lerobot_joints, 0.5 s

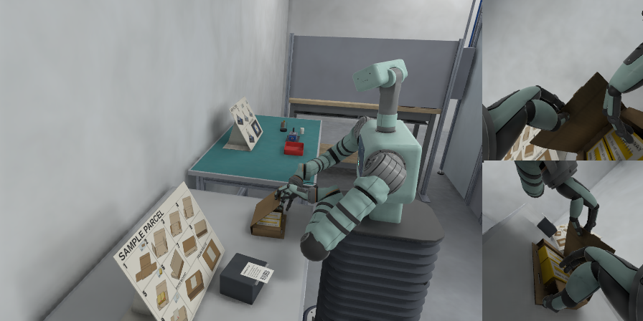R joints 24 46 -51 124 47 -35 15, 361 -26 44, 22 41 -89, 41 79 46, 54, tips 12 4 104, 18 71 105, 3 70 105. L joints 40 29 -81 132 0 -135 129, 374 52 128, 75 3 -67, -66 -3 -75, 0, tips 14 -43 101, 18 -51 105, 2 -52 104. Torso joints 289. Base. Camera 261 1252 787, 20 -90 -38, -97 -23 2
{"right_j1.pos": 24.4, "right_j2.pos": 46.2, "right_j3.pos": -50.8, "right_j4.pos": 123.8, "right_j5.pos": 47.3, "right_j6.pos": -34.9, "right_j7.pos": 14.5, "right_grip.pos": 67, "right_thumb_x.pos": 12.0, "right_thumb_y.pos": 3.7, "right_thumb_z.pos": 104.2, "right_index_x.pos": 17.9, "right_index_y.pos": 71.3, "right_index_z.pos": 105.2, "right_middle_x.pos": 3.1, "right_middle_y.pos": 70.1, "right_middle_z.pos": 105.1, "left_j1.pos": 39.5, "left_j2.pos": 28.8, "left_j3.pos": -81.5, "left_j4.pos": 132.2, "left_j5.pos": 0.0, "left_j6.pos": -135.1, "left_j7.pos": 129.2, "left_grip.pos": 0, "left_thumb_x.pos": 13.7, "left_thumb_y.pos": -43.1, "left_thumb_z.pos": 100.8, "left_index_x.pos": 17.6, "left_index_y.pos": -51.2, "left_index_z.pos": 104.5, "left_middle_x.pos": 2.1, "left_middle_y.pos": -51.7, "left_middle_z.pos": 104.2, "t1.pos": 289.2, "forward.pos": 0.0, "left.pos": 0.0, "turn_left.pos": 0.0}

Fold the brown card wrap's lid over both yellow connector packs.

{"right_j1.pos": 43.8, "right_j2.pos": 67.1, "right_j3.pos": -68.5, "right_j4.pos": 122.3, "right_j5.pos": 82.4, "right_j6.pos": -12.6, "right_j7.pos": -16.5, "right_grip.pos": 62, "right_thumb_x.pos": 12.5, "right_thumb_y.pos": 7.8, "right_thumb_z.pos": 104.1, "right_index_x.pos": 17.9, "right_index_y.pos": 70.2, "right_index_z.pos": 105.2, "right_middle_x.pos": 4.3, "right_middle_y.pos": 70.6, "right_middle_z.pos": 105.2, "left_j1.pos": 39.2, "left_j2.pos": 29.2, "left_j3.pos": -82.8, "left_j4.pos": 131.9, "left_j5.pos": -1.4, "left_j6.pos": -134.4, "left_j7.pos": 130.5, "left_grip.pos": 0, "left_thumb_x.pos": 16.6, "left_thumb_y.pos": -66.3, "left_thumb_z.pos": 85.4, "left_index_x.pos": 17.0, "left_index_y.pos": -30.6, "left_index_z.pos": 94.5, "left_middle_x.pos": 3.2, "left_middle_y.pos": -42.4, "left_middle_z.pos": 99.9, "t1.pos": 288.7, "forward.pos": 0.0, "left.pos": 0.1, "turn_left.pos": 0.0}
